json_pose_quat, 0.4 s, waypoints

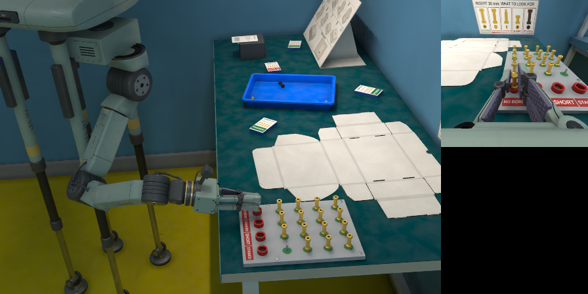R 740 -262 56, 88 42 -21, 43 -90 1, 13. Base. Camera 1121 -1182 839, -38 76 -53, 91 41 -7
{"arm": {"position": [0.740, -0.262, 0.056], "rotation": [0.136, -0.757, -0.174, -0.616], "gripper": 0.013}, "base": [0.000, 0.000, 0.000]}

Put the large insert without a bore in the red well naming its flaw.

{"arm": {"position": [0.740, -0.262, 0.052], "rotation": [0.138, -0.759, -0.172, -0.613], "gripper": 0.028}}
